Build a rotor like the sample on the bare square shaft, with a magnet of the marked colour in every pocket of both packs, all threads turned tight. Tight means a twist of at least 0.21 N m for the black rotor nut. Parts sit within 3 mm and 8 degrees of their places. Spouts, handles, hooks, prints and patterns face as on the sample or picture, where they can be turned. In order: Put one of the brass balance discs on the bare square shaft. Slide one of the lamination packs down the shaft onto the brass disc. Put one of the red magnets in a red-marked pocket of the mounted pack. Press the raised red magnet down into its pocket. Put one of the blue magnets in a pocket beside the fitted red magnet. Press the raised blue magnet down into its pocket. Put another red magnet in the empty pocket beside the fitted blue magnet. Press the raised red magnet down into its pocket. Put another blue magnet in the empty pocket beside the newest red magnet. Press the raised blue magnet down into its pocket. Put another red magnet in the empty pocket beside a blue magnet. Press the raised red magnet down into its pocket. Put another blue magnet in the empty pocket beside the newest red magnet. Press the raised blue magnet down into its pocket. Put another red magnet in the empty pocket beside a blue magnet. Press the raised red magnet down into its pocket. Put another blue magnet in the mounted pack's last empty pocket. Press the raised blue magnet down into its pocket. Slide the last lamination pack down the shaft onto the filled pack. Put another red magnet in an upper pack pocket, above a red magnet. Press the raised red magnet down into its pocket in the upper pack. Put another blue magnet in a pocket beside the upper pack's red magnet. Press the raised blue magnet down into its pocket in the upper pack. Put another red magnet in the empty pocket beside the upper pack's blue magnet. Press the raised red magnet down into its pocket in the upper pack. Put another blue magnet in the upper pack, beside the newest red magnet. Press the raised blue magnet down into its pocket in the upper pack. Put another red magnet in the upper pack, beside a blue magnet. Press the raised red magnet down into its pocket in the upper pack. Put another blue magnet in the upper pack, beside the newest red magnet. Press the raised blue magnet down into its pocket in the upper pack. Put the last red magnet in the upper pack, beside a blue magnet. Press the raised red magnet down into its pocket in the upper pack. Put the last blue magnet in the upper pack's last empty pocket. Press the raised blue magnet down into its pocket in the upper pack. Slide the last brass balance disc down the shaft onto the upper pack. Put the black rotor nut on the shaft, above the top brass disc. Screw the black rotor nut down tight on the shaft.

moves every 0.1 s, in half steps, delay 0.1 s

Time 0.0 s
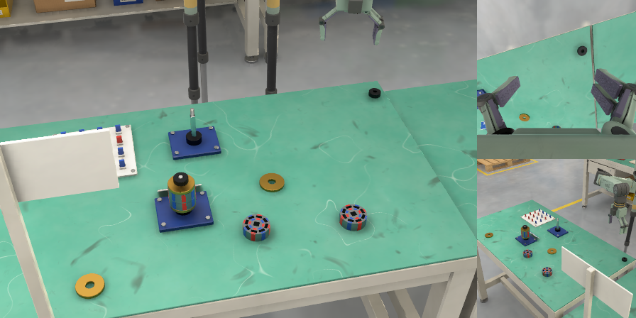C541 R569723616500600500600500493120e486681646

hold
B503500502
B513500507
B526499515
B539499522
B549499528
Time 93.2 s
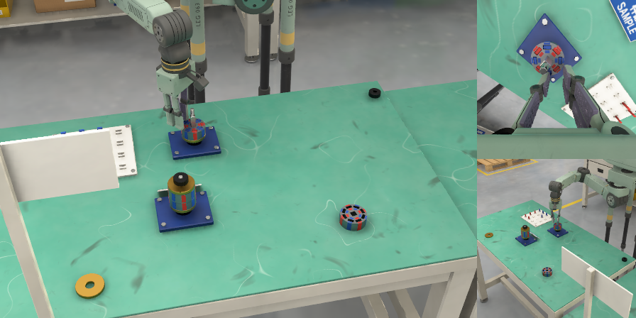C541 R463750570500600500445500416023e421697649

hold
R501508498
hold
R501500498
R501484498
R501464498
R500448500
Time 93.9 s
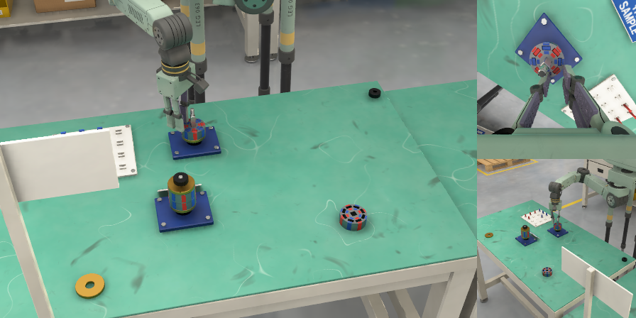C541 R463749570500600500445500416023e421695649

R500444500
R500444500
R500458500
R499478502
R500496500
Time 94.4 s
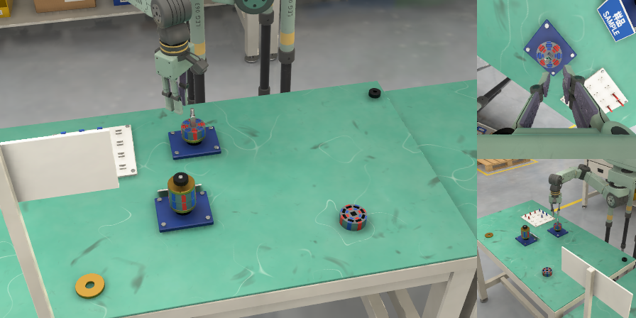C541 R463736570500600500445500416023e423690649

hold
hold
R517490488500504500540
R537480476500506500540
R564486458500510500540
R579500448500514500540
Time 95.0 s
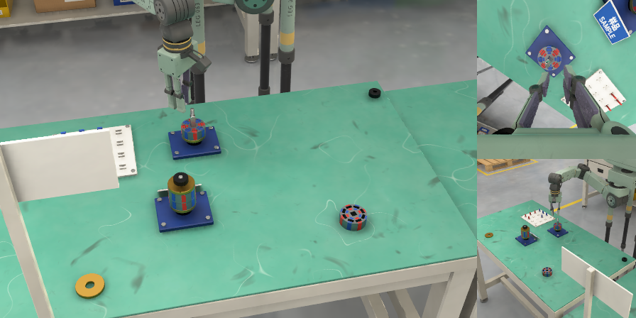C541 R468733566500600500443500418032e425687642

R590512438500516500540
R590516438500516500533
R590518441500514500500
R590520441498516499500
R590520441498516499500
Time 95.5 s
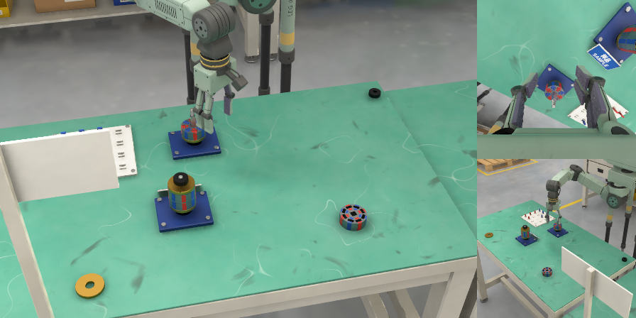C541 R491737551500600501432501427075e436684618

R587520441497516500500
R590520441497516500500
R590520438498516499500
R591520440498516499500
R588522440498514499500
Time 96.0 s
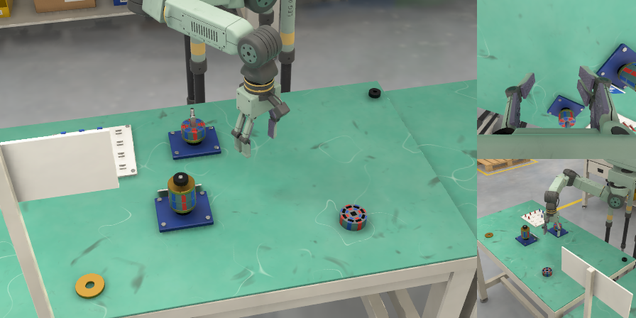C541 R514742535500600501422500438077e453684598

R590522441498516499500
R588520440497516500500
R588520440497516500500
R588520440498516499500
R587522441498516499500
